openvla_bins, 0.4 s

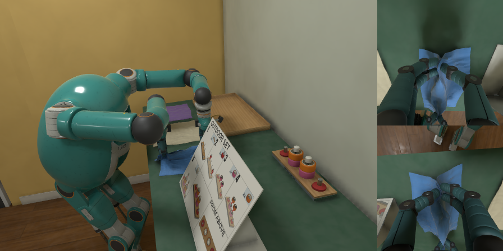R -110 121 1162, 8 89 44, -18 -42 89, 0, tips 0 -9 144, 12 8 146, -12 8 146. L 79 90 1188, 9 90 43, 18 41 -90, 1, tips 0 8 143, 12 -10 145, -12 -9 145. Base. Camera 667, -9 -90 -43

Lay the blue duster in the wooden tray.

128 102 116 128 128 128 0 128 128 128 128 128 128 128 128 128 129 102 116 128 128 128 0 128 128 128 128 128 128 128 128 128 128 128 128
